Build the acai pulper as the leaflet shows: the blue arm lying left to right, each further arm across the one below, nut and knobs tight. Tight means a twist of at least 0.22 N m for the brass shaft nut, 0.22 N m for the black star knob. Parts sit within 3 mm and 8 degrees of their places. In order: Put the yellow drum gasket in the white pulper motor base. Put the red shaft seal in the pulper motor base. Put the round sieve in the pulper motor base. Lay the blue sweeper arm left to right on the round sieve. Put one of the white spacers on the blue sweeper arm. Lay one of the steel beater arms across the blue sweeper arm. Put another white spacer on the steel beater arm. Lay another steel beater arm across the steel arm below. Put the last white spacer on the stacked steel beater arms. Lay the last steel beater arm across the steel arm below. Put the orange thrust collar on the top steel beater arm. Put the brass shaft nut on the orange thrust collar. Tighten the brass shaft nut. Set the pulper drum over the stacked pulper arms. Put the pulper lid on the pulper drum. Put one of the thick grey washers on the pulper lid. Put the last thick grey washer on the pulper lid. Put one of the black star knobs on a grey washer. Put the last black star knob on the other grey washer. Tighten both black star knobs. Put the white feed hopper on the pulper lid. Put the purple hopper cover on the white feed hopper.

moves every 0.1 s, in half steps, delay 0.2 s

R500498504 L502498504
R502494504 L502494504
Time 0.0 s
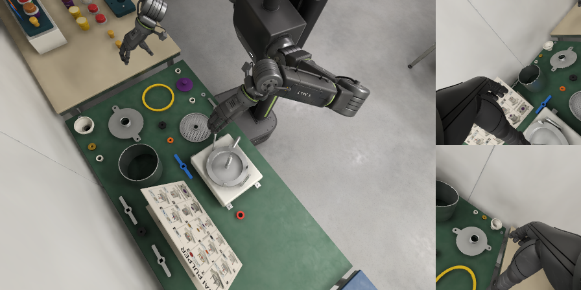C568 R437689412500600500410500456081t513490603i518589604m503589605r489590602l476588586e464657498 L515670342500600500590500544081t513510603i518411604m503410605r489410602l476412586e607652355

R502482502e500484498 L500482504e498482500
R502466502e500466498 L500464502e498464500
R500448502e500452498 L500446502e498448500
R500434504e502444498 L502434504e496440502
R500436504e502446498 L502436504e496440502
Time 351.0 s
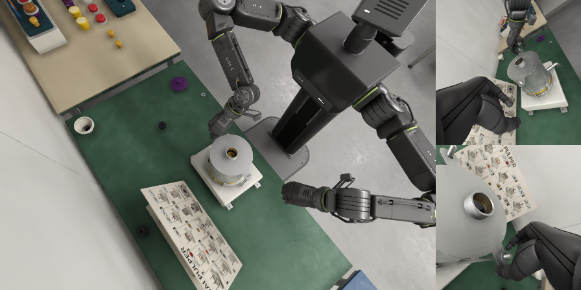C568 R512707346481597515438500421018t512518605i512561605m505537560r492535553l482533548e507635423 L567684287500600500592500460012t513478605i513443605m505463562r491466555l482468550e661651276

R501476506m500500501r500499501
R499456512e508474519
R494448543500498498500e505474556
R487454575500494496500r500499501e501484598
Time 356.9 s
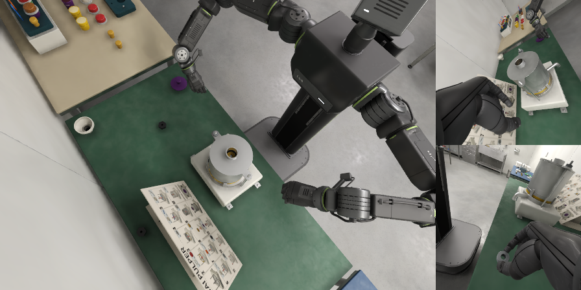C568 R499748422531594513537500407008t513524604i513554606m506537559r492533552l482533547e517668480 L567684287500600500592500460012t513478605i513443605m505463562r491466555l482468550e661651276

R534410407500514500500r500500498l500500498
R537416400500514500500m500500497r500500498
R539420398500516498500i502491498l500500498
R541422396498516498500i500496499m500501498r499501498l500501499e473480464
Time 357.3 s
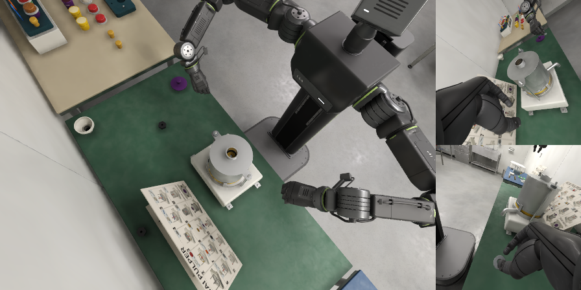C568 R504732408532594511531501405000t513531603i514546603m506537555r492533550l483533545e518665482 L567684287500600500592500460012t513478605i513443605m505463562r491466555l482468550e661651276

R539426400498516498500t499494503i498507503m500500508r499501506l500500506e474478458
R528448429t499497503i499503503e481478468
R517472464t499499502r500500506e488488481
Rt500504501i501497501e495498492
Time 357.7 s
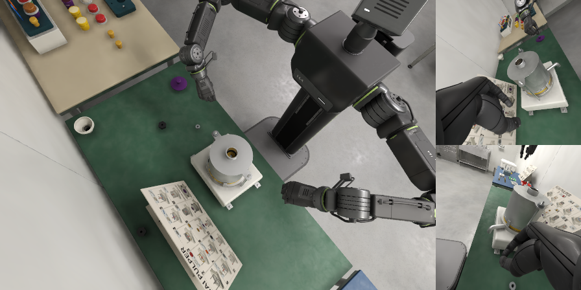C568 R510719390533594508523501403000t513531603i514546604m506536557r491534551l482533547e514661477 L567684287500600500592500460012t513478605i513443605m505463562r491466555l482468550e661651276

Rt500506500i501494499
Rt500506500
Rt500504498i500495498
R500498500500502502500t500504498i500495498l500500499
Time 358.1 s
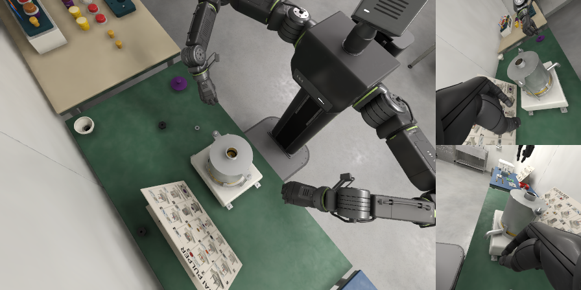C568 R511716387534594507522500402000t513534605i514544606m506537562r492534555l482533550e513660475 L567684287500600500592500460012t513478605i513443605m505463562r491466555l482468550e661651276

R494496497500504504500t501498499i500502500
R483502493499508510500t500489500i499511501
R471530487499514514500t500485500i499516500l500500501
R462562483500520520500i499514500l500500501
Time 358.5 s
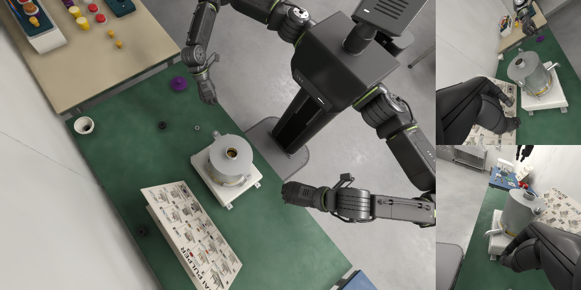C568 R511716387533594507520500402000t513533604i514544605m506537562r492534555l482533550e513660475 L567684287500600500592500460012t513478605i513443605m505463562r491466555l482468550e661651276

R458588482500522522500
R456600480498524524500
R456604480498524526500e483516469
R456606480498526526500
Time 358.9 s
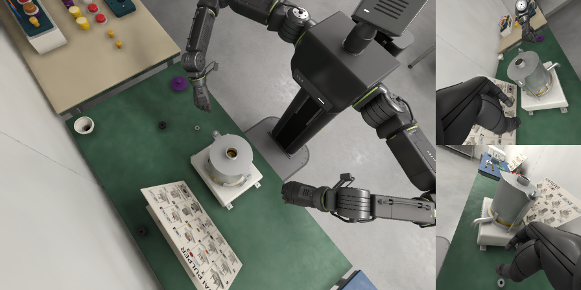C568 R504727384523597504509502400016t512519604i513560605m506537562r492534555l482533550e512662473 L567684287500600500592500460012t513478605i513443605m505463562r491466555l482468550e661651276

R458604482498524526500
R464598483498524526500
R473586488498520522500
R483568491498514518500
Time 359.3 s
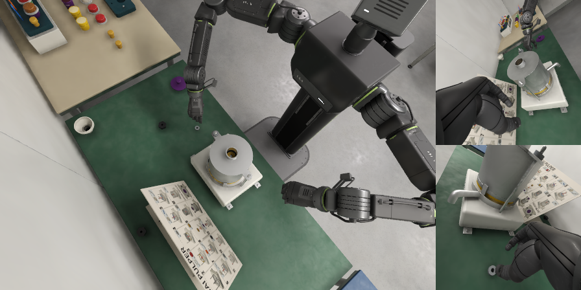C568 R495747380508600501492502400017t512519604i513560605m506537562r492534555l482533550e508666465 L567684287500600500592500460012t513478605i513443605m505463562r491466555l482468550e661651276

R493540495497508510500
R498518498499504506500e497506490
Re497500492
hold
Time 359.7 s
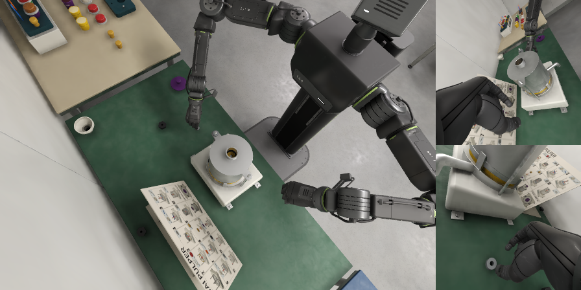C568 R492756378500600500486500401017t512519604i513560605m506537562r492534555l482533550e507669461 L567684287500600500592500460012t513478605i513443605m505463562r491466555l482468550e661651276

hold
R502522502
R502544504
R502560504
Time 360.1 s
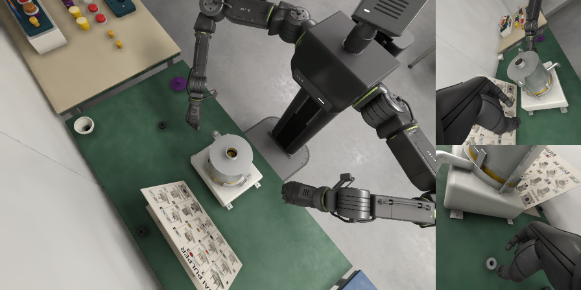C568 R492757378500600500486500401017t512519604i513560605m506537562r492534555l482533550e506669460 L567684287500600500592500460012t513478605i513443605m505463562r491466555l482468550e661651276

R502558502
R502540502
R502520502
hold
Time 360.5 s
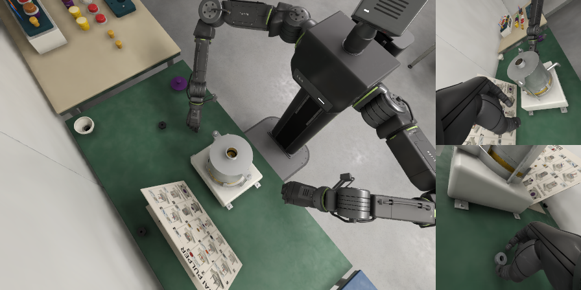C568 R492766378500600500486500401017t512519604i513560605m506537562r492534555l482533550e506673457 L567684287500600500592500460012t513478605i513443605m505463562r491466555l482468550e661651276

hold
hold
Rt500502500i500498500
Rt500505500i500496500
hold
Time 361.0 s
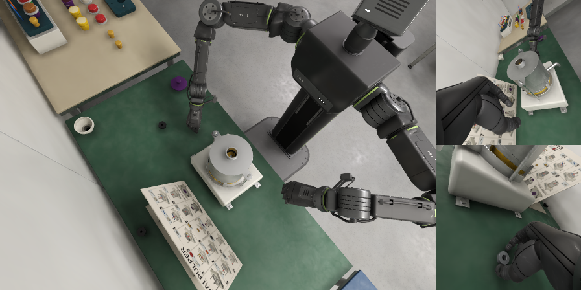C568 R492767378500600500486500401017t512519604i513560605m506537562r492534555l482533550e506675457 L567684287500600500592500460012t513478605i513443605m505463562r491466555l482468550e661651276

Ri500495500
Rt500504500i500495500
Rt500504500i500495500
Ri500494500
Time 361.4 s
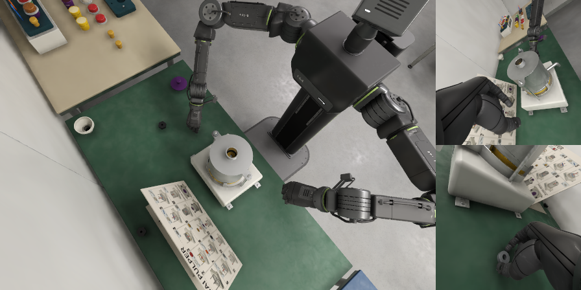C568 R492767378500600499486499401012t512523604i512558605m506537562r492534555l482533550e506675457 L567684287500600500592500460012t513478605i513443605m505463562r491466555l482468550e661651276

Rt500504500i501493500
R501502506t500504500i501492499
R501484506t500503499i501493498l501500499
R501456506t501507498i502489497m500500499r500500498l501500498
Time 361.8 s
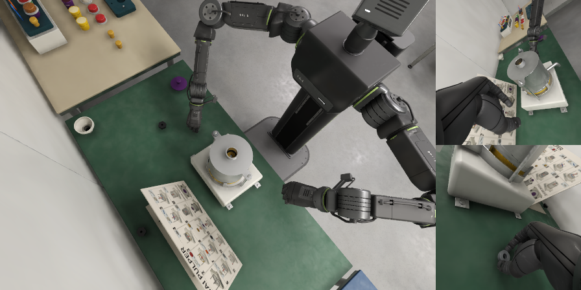C568 R492766378500600499486499401008t512526605i512557606m506537562r492534555l482533550e506675457 L567684287500600500592500460012t513478605i513443605m505463562r491466555l482468550e661651276

R500416502t502512496i502487496m500500497e503452528
R502386502t502513496r500500497l500500498e505440534
R504368500t502514496m500500497l500500498
R504362500i502488496m500500497r500500498
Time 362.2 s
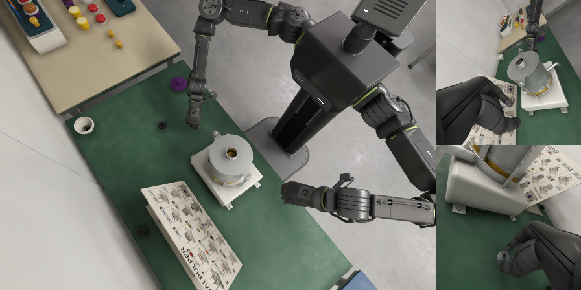C568 R492758379500600500486500401007t512526605i513554606m506537560r492534554l482533549e506671460 L567684287500600500592500460012t513478605i513443605m505463562r491466555l482468550e661651276

R504358498t501513496r500500498l501500498
R507358493
R515362483t501512496m500500497r500500498l500500498
R525366470500502498500e502454496
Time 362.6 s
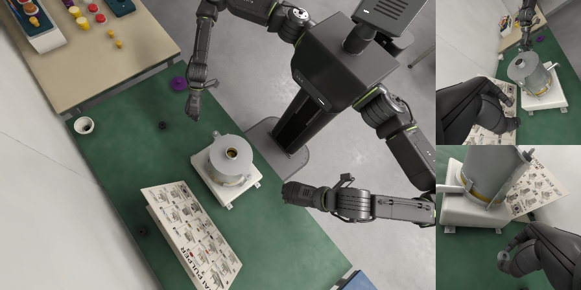C568 R492735378499600500485500401007t513526604i513554605m506537557r492534551l483533546e509662467 L567684287500600500592500460012t513478605i513443605m505463562r491466555l482468550e661652276

R538376448500504498500t502512496r500500498l500500498
R548388431500508500500m500501498r500501498l500501498
R559406416500510500500
R564416408500512500500
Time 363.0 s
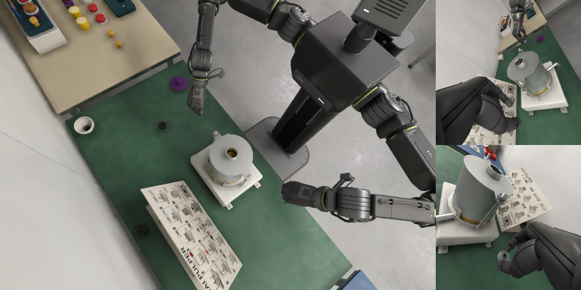C568 R497710371500600500483500401007t513526604i513554605m506537554r492534549l482533544e509652466 L567684287500600500592500460012t513478605i513443605m505463562r491466555l482468550e661651276

R568424404500512500500e481442401
R569430401500512500500r500501499l500501499
R573440397500510500500
R577454393498510500500
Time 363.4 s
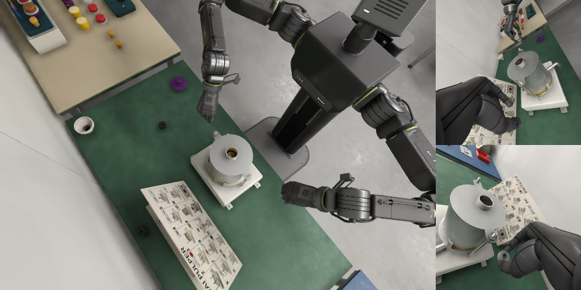C568 R508697354500600500476500403007t513526604i513554605m506538553r492534548l482534543e506643451 L567684287500600500592500460012t513478605i513443605m505463562r491466555l482468550e661651276

R578470389498510500500e506458371
R578486387498512500500e516466362
R578504389498512500500e523480359
R580516388498512500500e532492361
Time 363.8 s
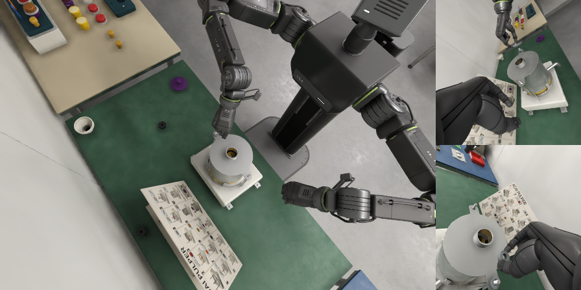C568 R520691338500600501471501404007t513526604i513554605m506538553r492535547l482535542e506637435 L567684287500600500592500460012t513478605i513443605m505463562r491466555l482468550e661651276

R579524391498510500500e540504362
R575530393498510500500e546510369
R562534410498510500500
R548536433
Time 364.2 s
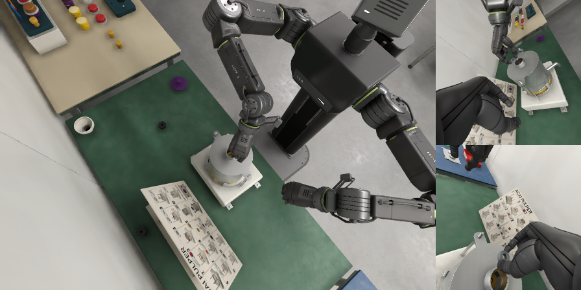C568 R535694315500600501464501407007t513526604i513554605m506538553r492535547l482535542e513634405 L567684287500600500592500460012t513478605i513443605m505463562r491466555l482468550e661651276

R529526461
R513514485496502500500
hold
hold
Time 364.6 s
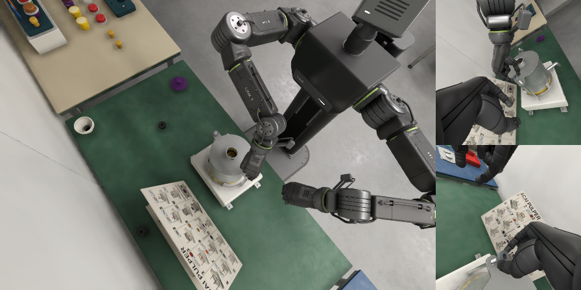C568 R541699306500600501461501408007t513526604i513554605m506538553r492535547l482535542e517637395 L567684286500600500592500460012t513478605i513443605m505463562r491466555l482468550e661651276

hold
hold
R498512504
R499524506
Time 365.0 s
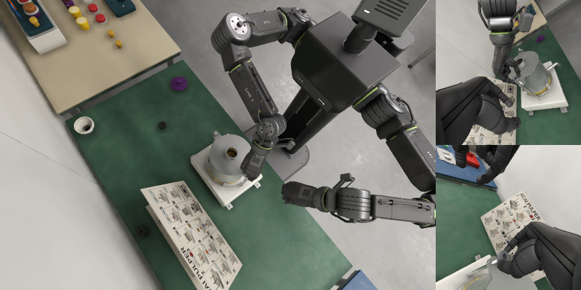C568 R541699306500600500461500408007t513526604i513554605m506538553r492535547l482535542e517637394 L567684287500600500592500460012t513478605i513443605m505463562r491466555l482468550e661651276

R499532506
R500534504
R500532504
R500526504
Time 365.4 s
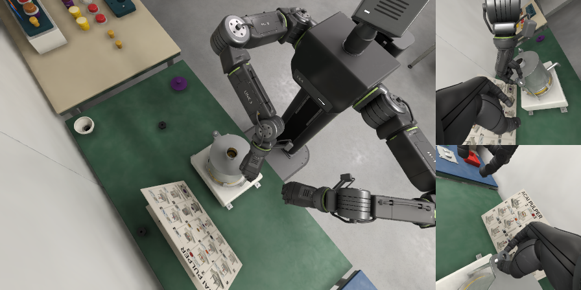C568 R541704306500600500461500408007t513526604i513554605m506538553r492535547l482535542e517640394 L567684287500600500592500460012t513478605i513443605m505463562r491466555l482468550e661651276

R500514504
hold
hold
hold
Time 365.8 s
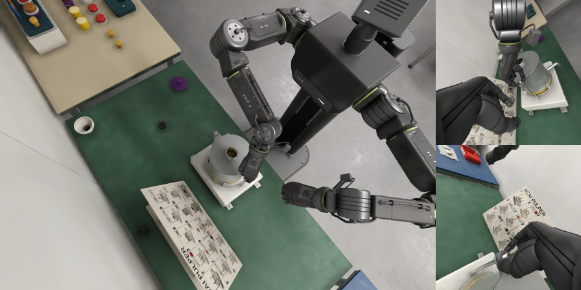C568 R541707306500600500461500408007t513526604i513554605m506538553r492535547l482535542e516642393 L567684287500600500592500460012t513478605i513443605m505463562r491466555l482468550e661651276

Rt501507499i501494499
Rt500499500i500499500
Ri500501500
Rt500498500i500501500
Rt500498500i500502500
Rt500497500i500503500
Rt500490500i500508500m500499503r500499503l500499503
Rt500486500i500511500m500499506
Rt500489500m500498506r500499506l500498505
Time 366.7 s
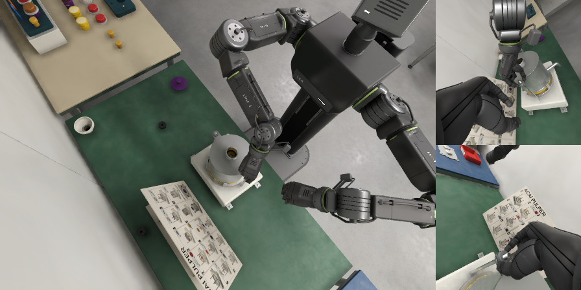C568 R541707306500600500461500408013t513522605i513558606m506538553r492535547l482535543e516642393 L567684287500600500592500460012t513478605i513443605m505463562r491466555l482468550e661651276

Rt500494500m499500505l500499502
Rm499500504
Rr500500503l501500503
Rr500500502
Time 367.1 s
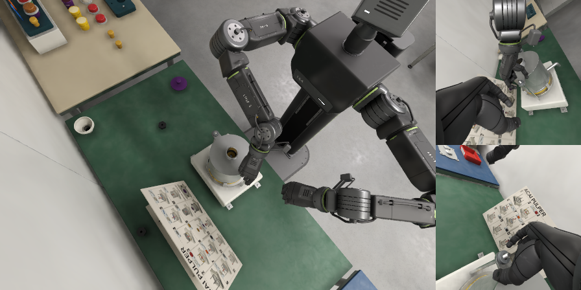C568 R541707306500600500461500408029t512510605i513568606m505536560r492534553l481533547e516642393 L567684287500600500592500460012t513478605i513443605m505463562r491466555l482468550e661651276

hold
R500486504
R498464504e505476506
R484444518
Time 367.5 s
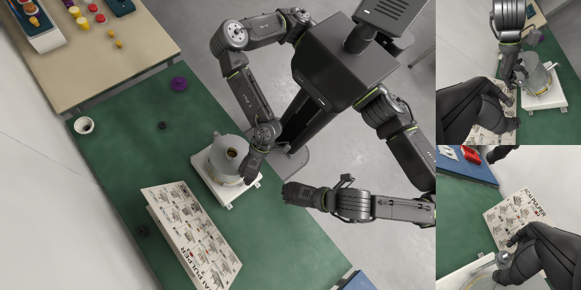C568 R541707306500600500461500408030t512510605i513568606m505536562r492534555l482533550e516642393 L567684287500600500592500460012t513478605i513443605m505463562r491466555l482468550e661651276

R457432538
R429444561
R407468579
R397492588502500500500e459504600
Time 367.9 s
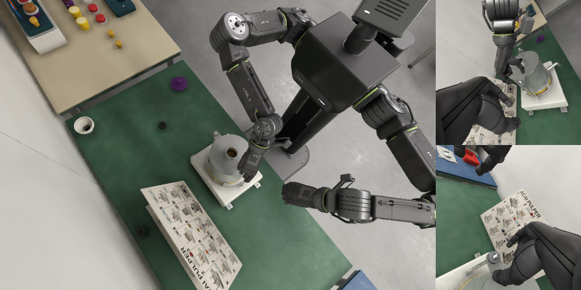C568 R538700309500600500461500408030t512510605i513568606m505536562r492534555l482533550e516637398 L567684286500600500592500460012t513478605i513443605m505463562r491466555l482468550e661651276

R394508592e463512602
R394516590e469516603
R394520590e473524603
R394526592e479530598
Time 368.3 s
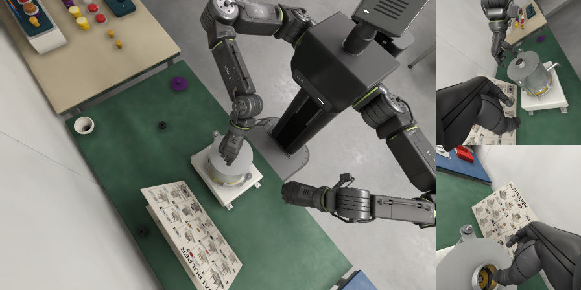C568 R522697322500600500461500408030t512510605i513568606m505536562r492534555l482533550e508637415 L567684287500600500592500460012t513478605i513443605m505463562r491466555l482468550e661651276

R396532590e484532594
R397542588e490536585
R401552585e495538575
R403562583
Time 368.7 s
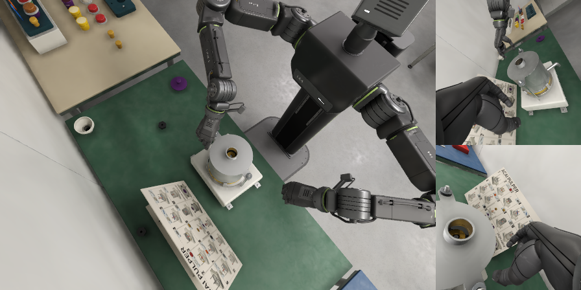C568 R501702339500600500461500408030t512510605i513568606m505536562r492534555l482533550e504643436 L567684287500600500592500460012t513478605i513443605m505463562r491466555l482468550e661651276

R409570578
R410578576
R412582574
R414582574e501544530
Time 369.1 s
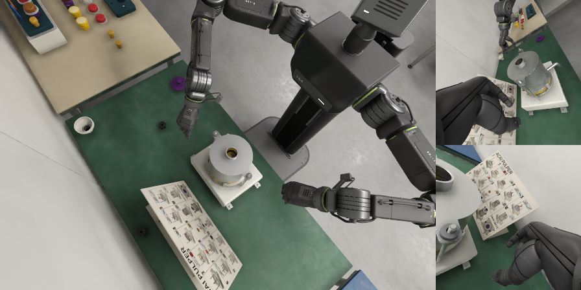C568 R486711351500600500461500408030t512510605i513568606m505536562r492534555l482533550e503648445 L567684287500600500592500460012t513478605i513443605m505463562r491466555l482468550e661652276

R414582574e500544520
R414582574e501544516
R414584572e501552506
R418588570e500558498
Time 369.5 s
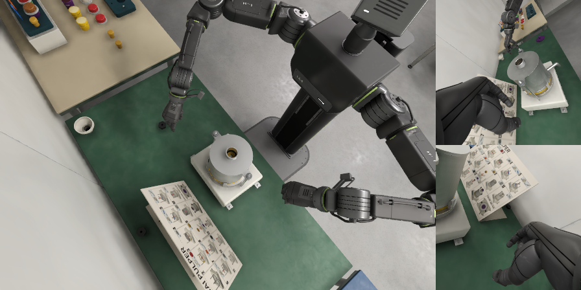C568 R469727365501600500461500408030t512510605i513568606m505536562r492534555l482533550e504658452 L567684287500600500592500460012t513478605i513443605m505463562r491466555l482468550e661651276

R425594563
R440596552
R461590536
R480570520
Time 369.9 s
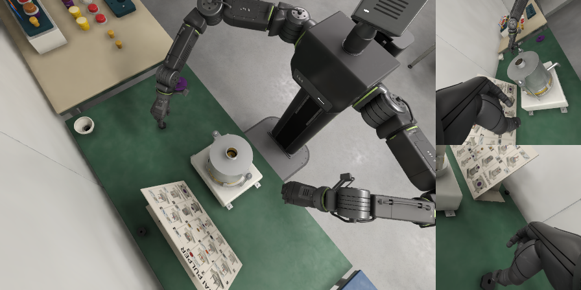C568 R456740375501600500461501408030t512510605i513568606m505536562r492534555l482533550e504666452 L567684287500600500592500460012t513478605i513443605m505463562r491466555l482468550e661651276

R493540509
hold
hold
hold
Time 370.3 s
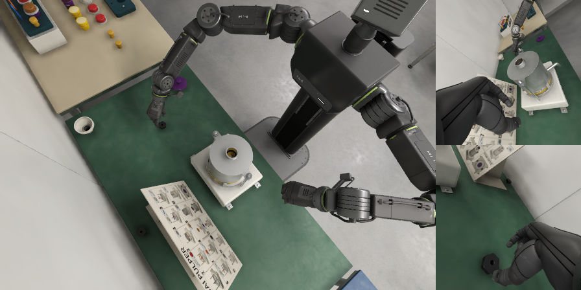C568 R451754380500600500460500408030t512510605i513568606m505536562r492534555l482533550e504676449 L567684287500600500592500460012t513478605i513443605m505463562r491466555l482468550e661651276

hold
hold
R504498498
hold
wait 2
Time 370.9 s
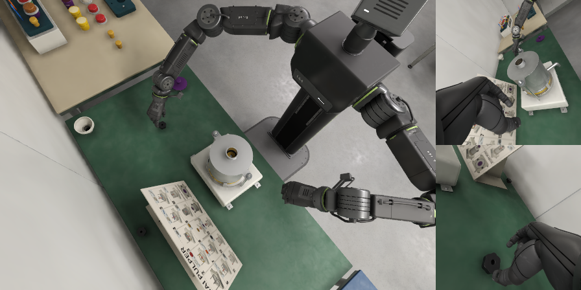C568 R451754379500600500460500408030t512510605i513568606m505536562r492534555l482533550e504676449 L567684287500600500592500460012t513478605i513443605m505463562r491466555l482468550e661651276

hold
R502508502
R502520502
R502530502
R502536502
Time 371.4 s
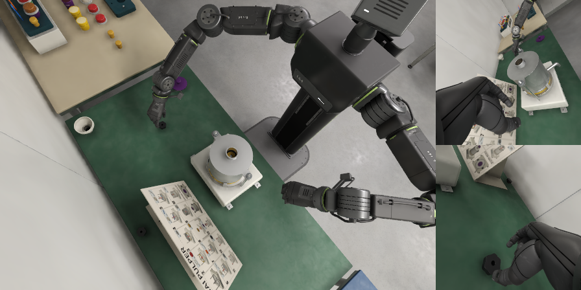C568 R451754379500600500460500408030t512510605i513568606m505536562r492534555l482533550e504676449 L567684287500600500592500460012t513478605i513443605m505463562r491466555l482468550e661651276

R502536502
R502536502
R502530502
R502524502
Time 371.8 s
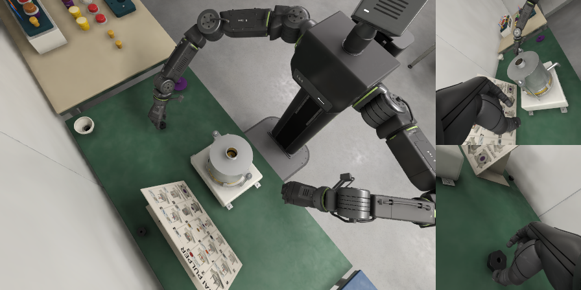C568 R451760379500600500460500408030t512510605i513568606m505536562r492534555l482533550e505680447 L567684287500600500592500460012t513478605i513443605m505463562r491466555l482468550e661651276

R502514502
hold
hold
hold
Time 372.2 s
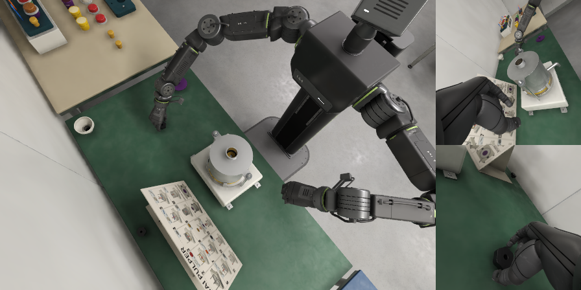C568 R451765380500600500460500408030t512510605i513568606m505536562r492534555l482533550e506683445 L567684287500600500592500460012t513478605i513443605m505463562r491466555l482468550e661651276

Rt500503500i500498500
Rt500505500i500495500
hold
Rt500505500i500495500
Rt500505500i500494500
Ri500494500
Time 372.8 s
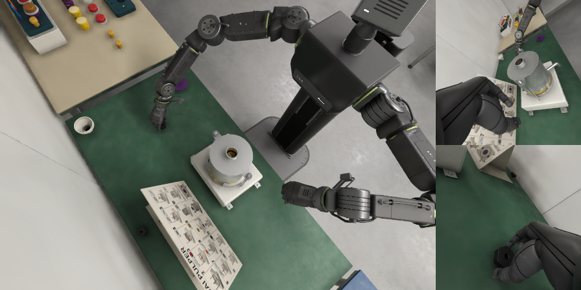C568 R451765380500600500460500408024t513514605i513564606m505536562r492534555l482533550e506684445 L567684287500600500592500460012t513478605i513443605m505463562r491466555l482468550e661651276

Rt500503499i500495499
Rt501510498i501489497m500500499r500500498l500500499
Rt501517496i502483495m500500497l500500498
Rt501519495i502483495r500500497
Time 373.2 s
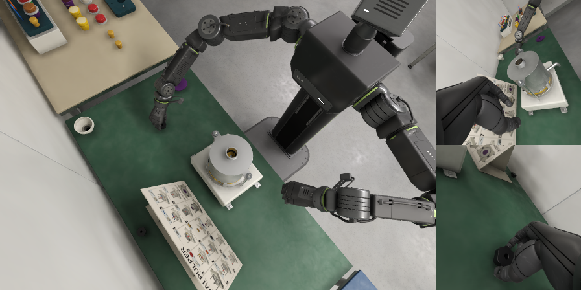C568 R451765380500600500460500408021t513515605i513561606m505536562r492534555l482533550e506684445 L567684287500600500592500460012t513478605i513443605m505463562r491466555l482468550e661651276

Rt501520495i502482495m500500497l501500498
Rm500500497r500500498l501500498
Rr500500498
Rt501518496m500500497r500500498l500500498
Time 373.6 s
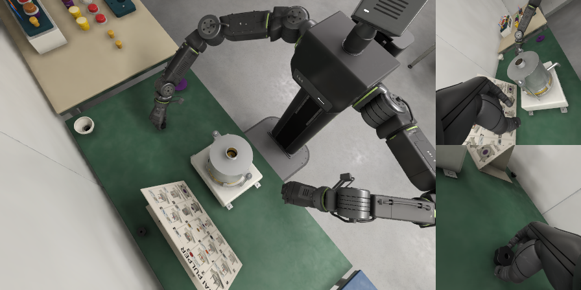C568 R451765380500600500460500408019t513517604i512560605m505536558r492534552l483533547e506684445 L567684287500600500592500460012t513478605i513443605m505463562r491466555l482468550e661651276

R502494500
R506476497t501519496m500500498r500500498l500500498
R511452493e491460511
R526424482m500501498r499501498l500501498e485434515
